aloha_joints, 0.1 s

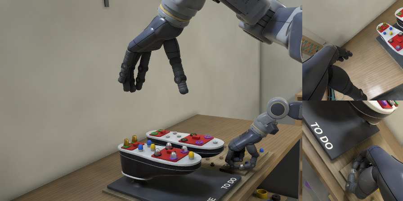R joints 94 27 -107 105 32 -59 -11, 428 -189 21, 0 -1 -100, 89 45 0, 4, tips 18 32 106, 18 59 108, 6 43 70, -10 40 62, -21 39 56. L joints -44 102 58 123 -81 -104 -76, 393 266 380, 0 0 -100, -100 0 0, 96, tips 15 12 123, 21 -106 124, 4 -106 125, -13 -107 122, -28 -104 102. Torso joints 675. Base. Camera 2 747 482, 64 -74 -20, -77 -64 -6
[-0.761, 1.787, 1.004, 2.139, -1.416, -1.810, -1.335, 1.00, 0.015, 0.012, 0.123, 0.021, -0.106, 0.124, 0.004, -0.106, 0.125, -0.013, -0.107, 0.122, -0.028, -0.104, 0.102, 1.643, 0.472, -1.868, 1.832, 0.557, -1.034, -0.185, 0.04, 0.018, 0.032, 0.106, 0.018, 0.059, 0.108, 0.006, 0.043, 0.070, -0.010, 0.040, 0.062, -0.021, 0.039, 0.056, 0.675, 0.000, 0.000, 0.000]

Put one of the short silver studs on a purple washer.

[-0.760, 1.787, 1.005, 2.139, -1.416, -1.809, -1.335, 1.00, 0.015, 0.012, 0.123, 0.021, -0.106, 0.124, 0.004, -0.106, 0.125, -0.013, -0.107, 0.122, -0.028, -0.104, 0.102, 1.561, 0.461, -1.757, 1.917, 0.527, -1.156, -0.110, 0.00, 0.018, 0.039, 0.104, 0.019, 0.051, 0.104, 0.006, 0.043, 0.067, -0.010, 0.040, 0.059, -0.020, 0.039, 0.055, 0.675, 0.000, 0.000, 0.000]
